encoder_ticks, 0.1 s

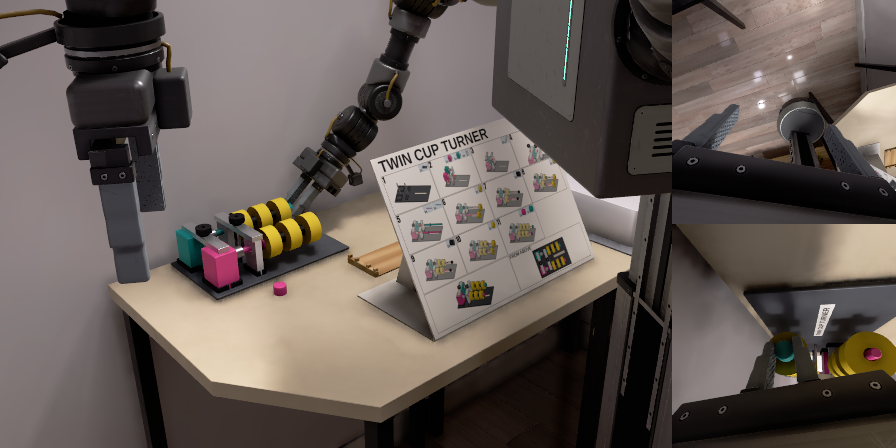R joints 50 81 -118 90 23 5 60, 413 -563 59, 69 25 -68, -51 83 -21, 23. L joints 130 32 -129 89 -76 34 140, 556 333 440, 0 0 -100, 0 -100 0, 110. Torso joints 855. Camera 465 847 668, -9 -90 -42, -99 12 -4
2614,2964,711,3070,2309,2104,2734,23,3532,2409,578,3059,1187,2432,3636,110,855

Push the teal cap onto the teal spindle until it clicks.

2620,2968,715,3076,2294,2104,2735,0,3532,2409,576,3056,1186,2434,3632,110,854
